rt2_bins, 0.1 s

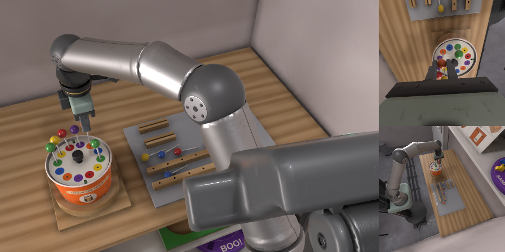R 576 256 237, 5 3 -100, -100 0 -5, 22. Camera -118 286 944, 61 -28 -74, -39 -92 3

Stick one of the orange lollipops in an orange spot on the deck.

0 127 128 127 128 128 128 255
